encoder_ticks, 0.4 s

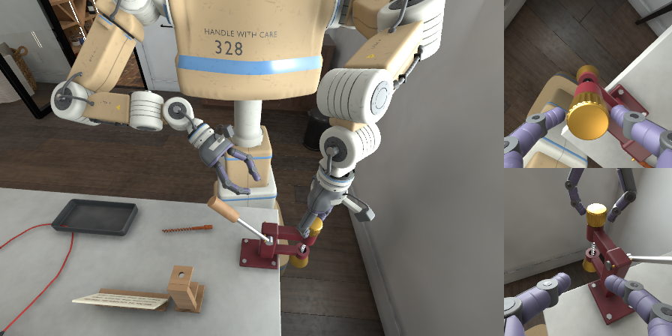R joints 32 38 -64 127 -25 -42 149, 355 -27 202, 48 69 -54, 82 -57 0, 34, tips 0 -26 146, 0 25 147. L joints 95 -3 -115 55 -71 18 -83, 467 107 176, 0 0 -100, 59 -80 0, 45, tips 0 31 146, 0 -30 146. Torso joints 627. Base. Camera 724 -80 619, -71 11 -70, 11 99 4
2410,2485,1323,3488,1759,1574,3742,34,0,-26,146,0,25,147,3126,2010,742,2674,1235,2248,1101,45,0,31,146,0,-30,146,627,0,0,2048

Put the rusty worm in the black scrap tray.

2588,2502,1302,3424,1446,1709,3953,34,0,-26,146,0,25,146,3127,2010,755,2668,1220,2244,1687,45,0,31,146,0,-30,146,622,0,0,2048
